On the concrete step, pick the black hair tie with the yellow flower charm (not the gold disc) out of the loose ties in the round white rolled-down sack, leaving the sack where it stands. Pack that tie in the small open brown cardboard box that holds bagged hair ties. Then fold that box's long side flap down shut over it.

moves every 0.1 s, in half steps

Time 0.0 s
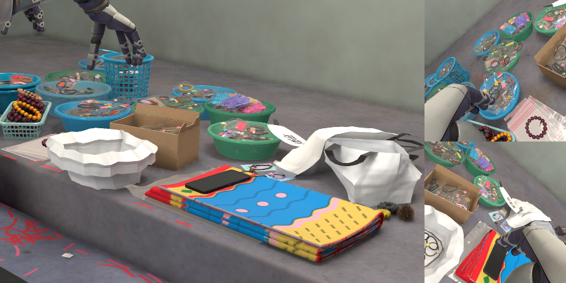C516 R443567640500600500565500576096t515488623i521606624m504606625r487607622l472604602e385531552 L371562730500600500435500424096t515512623i521394624m504394625r487393622l472396602e298573717

hold
Rm500498500
Ri498500500m500481499r500489501l500498501
Ri496500500m500456485r500458494l502476507
Ri495500500m502444462r502436467l506446496
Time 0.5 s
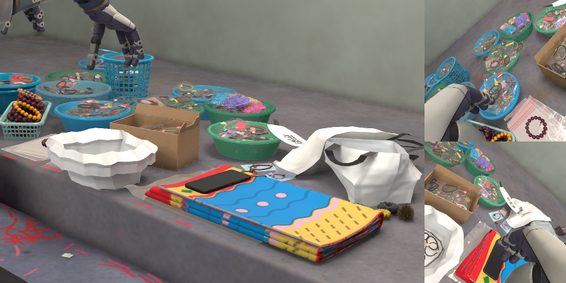C516 R443567640500600500565500576087t515488623i518605624m504574618r487579621l473590608e385531552 L371562730500600500435500424096t515512623i521394624m504394625r487393622l472396602e298573717

Rm502458456r503448447l507438468
Ri498500500m502481468r502475456l504461454
Rl502488462
Rm500498493
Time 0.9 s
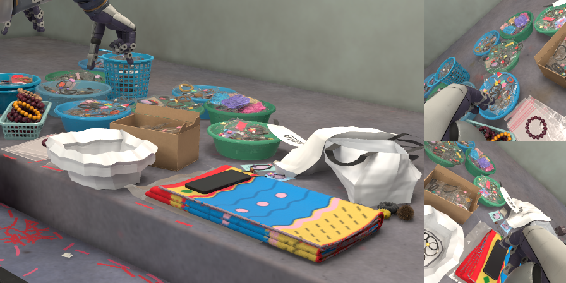C516 R443567640500600500565500576072t515488623i516605624m506544579r490539571l478539563e385531552 L371562730500600500435500424096t515512623i521394624m504394625r487393622l472396602e298573717

Rt500501500i499499500m500500495r500501495l501500494
R501512514499496498500t500511501i499489501
R499532536496488495500t500514501l500500499
R499550558496482491500t500514499i500485496
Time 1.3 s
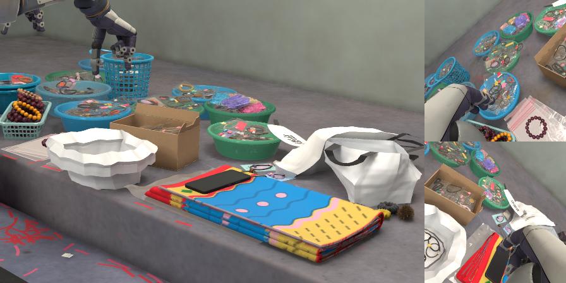C516 R444571645502600498561500579055t515499624i515595625m506544574r490540567l479539560e388530554 L371562730500600500435500424096t515512623i521394624m504394625r487393622l472396602e298573717

R500562573496478491500t500511493i500487489
R500564573496478491500t500513485i501486483
R499558566497480490500t500511485i501489487
R499552558497482490500t501512489i502490493
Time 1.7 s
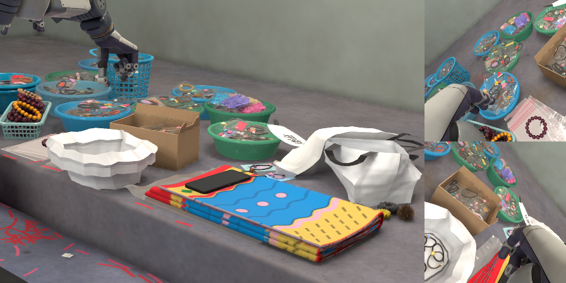C516 R444584660510599495548499588031t516515610i516577608m506544574r490540567l479539560e403523561 L371562730500600500435500424096t515512623i521394624m504394625r487393622l472396602e298573717

R500552553496482491500t502512495i502490499e532526543
R500554553496480491500t502515498i502488500e505576546
R499562558496478491500t501510499i501490500
R499574558497482492500i500494499
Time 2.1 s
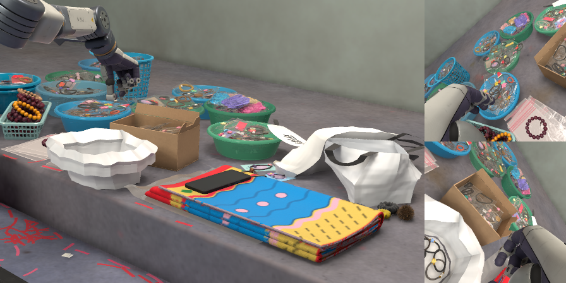C516 R444595670516598493536500593011t517528607i518565608m506544574r490540567l479539560e407535572 L371562730500600500435500424096t515512623i521394624m504394625r487393622l472396602e298573717

R498584551498488494500i500497500
R499594538499494496500t500498500i500498499
R499594526t500501498i501492497m500500498r500500498l500500499
R498580514t500502500i500499500m500500501r500500499l501500500
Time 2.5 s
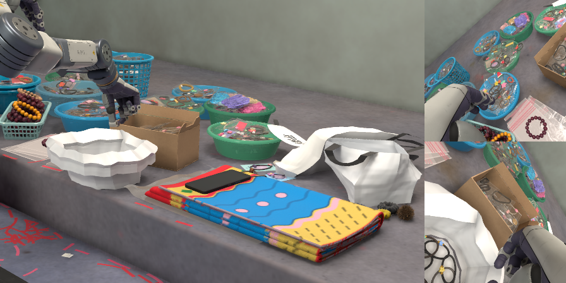C516 R444614679520598493530501595008t517529606i518561607m506543574r490540566l479539560e403550582 L371562730500600500435500424096t515512623i521394624m504394625r487393622l472396602e298573717

R499558506t501507498i501494498m500500499r500500499l500500499
R501528502t500500501i499503502m500500501
R500508500t500500501r500500501l500500501
Rl500500501
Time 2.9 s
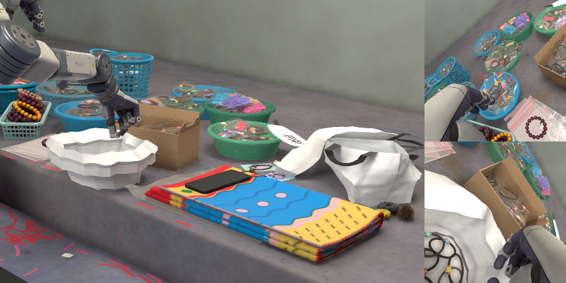C516 R444622680520598493531500595005t517532606i518561608m506543574r490540566l478539559e401554585 L371562730500600500435500424096t515512623i521394624m504394625r487393622l472396602e298573717

hold
R500508500
R500530500
R500554500
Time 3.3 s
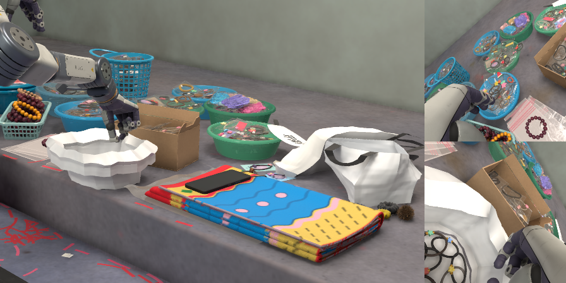C516 R444626680520598493531500595005t517532607i518561608m506543574r490540566l478539560e400555586 L371562730500600500435500424096t515512623i521394624m504394625r487393622l472396602e298573717

R502570499
R502576499
R500574500
R500568500
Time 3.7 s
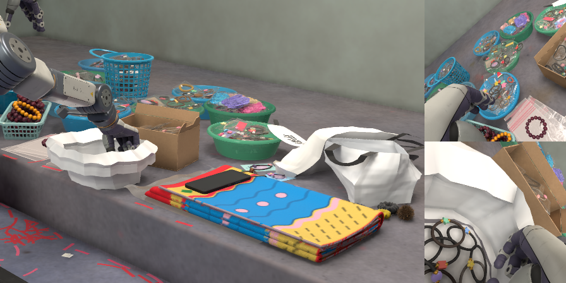C516 R444642680520598493531500595005t517532607i518561608m506543574r490540567l478539560e397561591 L371562730500600500435500424096t515512623i521394624m504394625r487393622l472396602e298573717

R500554500
R500542500
R500530500
R500522500
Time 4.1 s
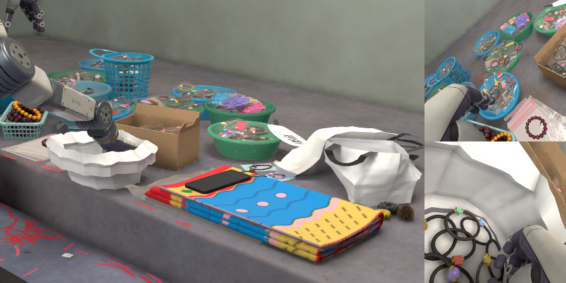C516 R445651680520598493531500595005t517532607i518561608m506543574r490540567l478539560e396564595 L371562730500600500435500424096t515512623i521394624m504394625r487393622l472396602e298573717

hold
R500504500
hold
hold
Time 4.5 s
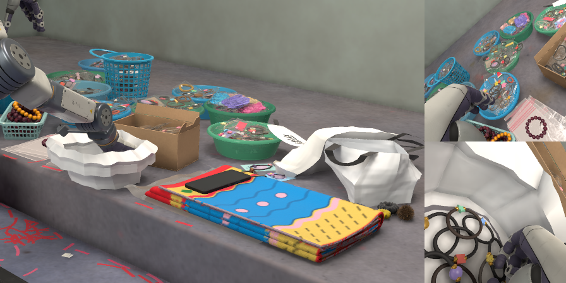C516 R445652680520598493531500595005t517532607i518561608m506543574r490540567l478539560e395565596 L371562730500600500435500424096t515512623i521394624m504394625r487393622l472396602e298573717

hold
Rt500505500i501494500
R500502500
Ri501494499
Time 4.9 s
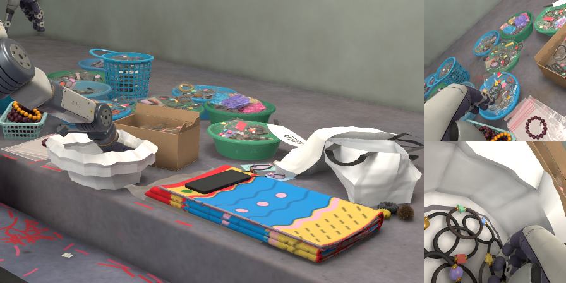C516 R445652680520598493531500595000t517536607i519557609m506543574r490540567l478539560e395565596 L371562730500600500435500424096t515512623i521394624m504394625r487393622l472396602e298573717

R500500500i501494499
R500492500i500495499
R500484500t500501500i500495500
R500474500t500503499i500495499
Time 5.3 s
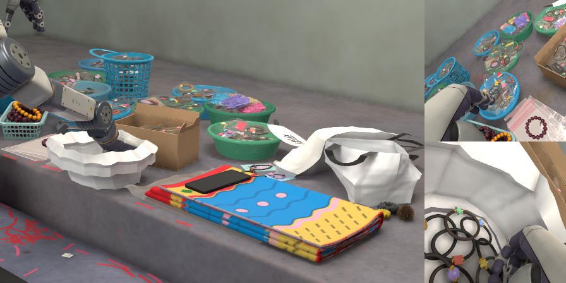C516 R444650680520598493531500595000t517537607i519552608m506543574r490540567l478539560e396564595 L371562730500600500435500424096t515512623i521394624m504394625r487393622l472396602e298573717

R500466500t500505499i501495498
R502452499t500506499
R502436499t500502498i500498498
R500420500t500505497i501495497m500500498r500500498l501500498
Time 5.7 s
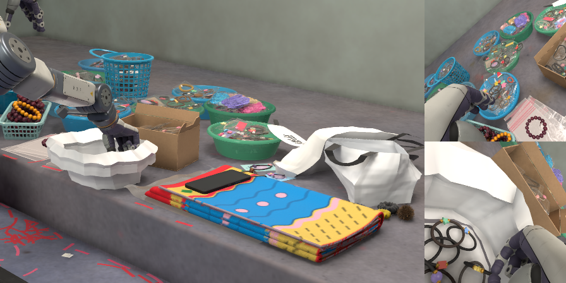C516 R445638680520598493531500595000t517538608i519552609m506543574r490540566l478539560e397561591 L371562730500600500435500424096t515512623i521394624m504394625r487393622l472396602e298573717

R500410503i501494496m500500497r500500497
R502408509502504503500m500500497l501501497
R504412515502510506500m500500497r500500497
R502426516502510506500m500500497r500500497l501500497
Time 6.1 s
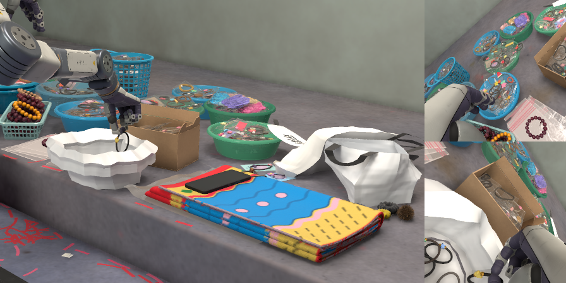C516 R445618682518598494535500594000t517538607i519552608m506543570r490540563l479540557e401555586 L371562730500600500435500424096t515512623i521394624m504394625r487393622l472396602e298573717

R501446514502508506500m500500497r500500497l500500498
R502472509m500500497r500500497l500500498
Rm500500497r500500497l500500498
R500500500r500501498l500501498
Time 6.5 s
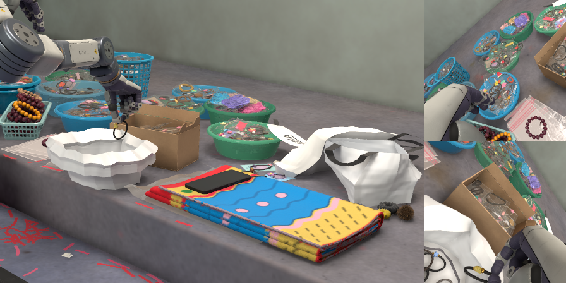C516 R445613683515599494537500593000t517538607i519552608m506544566r490540559l479540554e403554586 L371562730500600500435500424096t515512623i521394624m504394625r487393622l472396602e298573717

R500500500m500501498r500501498
Rl500501499
Rr500501499
hold
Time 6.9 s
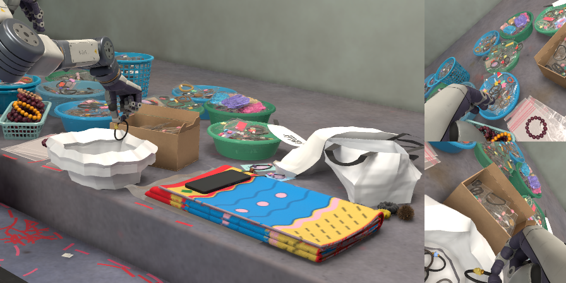C516 R445613683515599494537500593000t517538607i519552608m506544565r490541558l478541553e403554586 L371562730500600500435500424096t515512623i521394624m504394625r487393622l472396602e298573717

Rr500501499
hold
hold
R504498532501504502500
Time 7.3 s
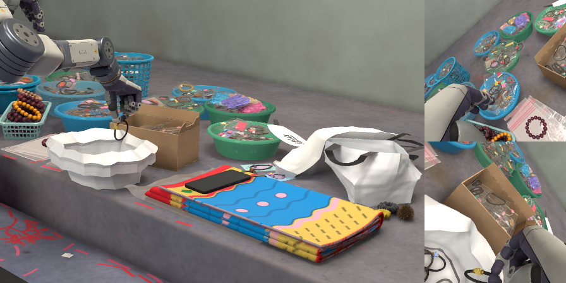C516 R445613684515599494538500593000t517538607i519552608m506545565r490542557l478541552e403554586 L371562730500600500435500424096t515512623i521394624m504394625r487393622l472396602e298573717

R510498563502510503500
R513496588504512505500
R513494598503514508500
R512494603503514508500
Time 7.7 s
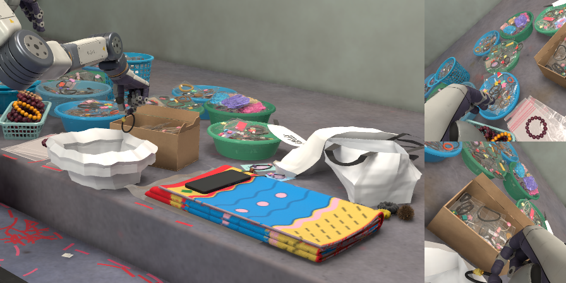C516 R448612703510599495546500589000t517538607i519552608m506545565r490542557l478541552e403561603 L371562730500600500435500424096t515512623i521394624m504394625r487393622l472396602e298573717

R513494605505514506500
R513496605505516506500
R513498605505516506500
R512504603505514506500
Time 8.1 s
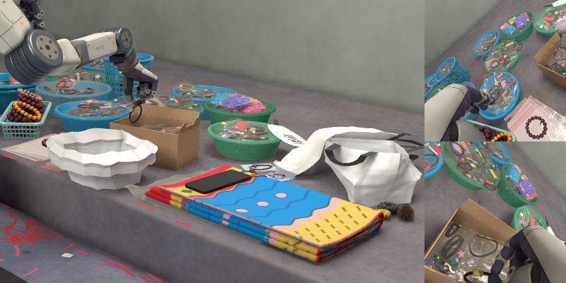C516 R450612723505600497555500584000t517538607i519552608m506545565r490542557l478541552e403564628 L371562730500600500435500424096t515512623i521394624m504394625r487393622l472396602e298573717

R513510600505514506500
R512514583504512505500
R510512563502508503500
R504508532
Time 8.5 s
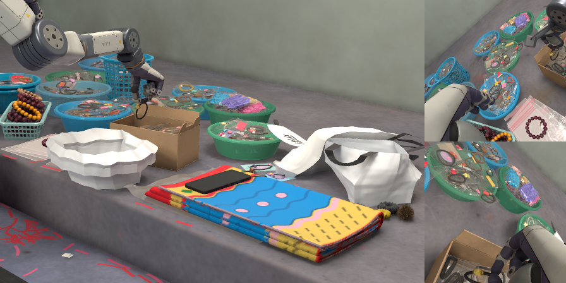C516 R453614741500600499561501579000t517538607i519552608m506545565r490542557l478541552e401560648 L371562730500600500435500424096t515512623i521394624m504394625r487393622l472396602e298573717

hold
hold
R502500499
hold
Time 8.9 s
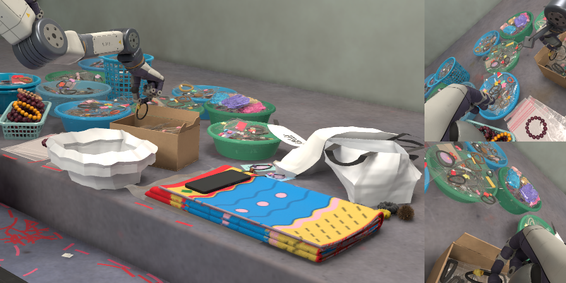C516 R453615743500600500562500579000t517538607i519552608m506545565r490542557l478541552e401560650 L371562730500600500435500424096t515512623i521394624m504394625r487393622l472396602e298573717

hold
hold
hold
hold
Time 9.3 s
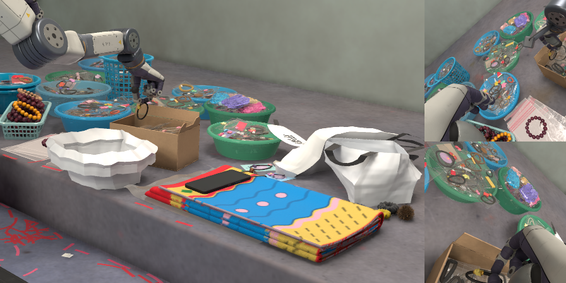C516 R453615743500600500562500579000t517538607i519552608m506545565r490542557l478541552e401560650 L371562730500600500435500424096t515512623i521394624m504394625r487393622l472396602e298573717

hold
R502522506
R503542508
R501548502
